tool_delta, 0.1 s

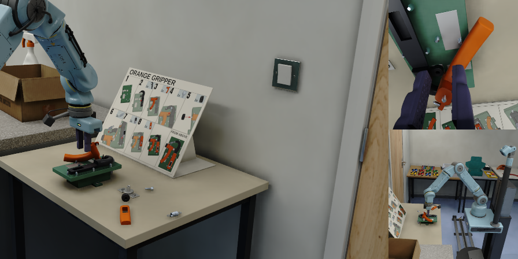R -300 441 1287, 2 100 0, -73 1 68, 25. Base. Camera 544, 2 28 96, 100 -6 0

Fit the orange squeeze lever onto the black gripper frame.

R503498485507492480517 B500500500
